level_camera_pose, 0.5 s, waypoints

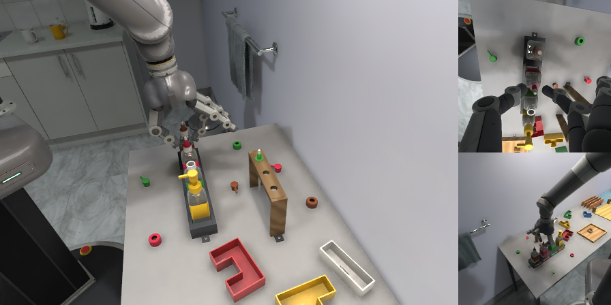R -140 416 586, 8 100 3, 96 -8 28, 28, tips 0 -27 176, 30 118 163, 0 25 178, -30 118 162. Base. Camera 578, -4 63 78, 100 7 0
R465604396508600503596492528028t500500500i500500500m500500500r500500500 B500500500

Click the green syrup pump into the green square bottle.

R476591393506600503596493527029i500506495r500506495
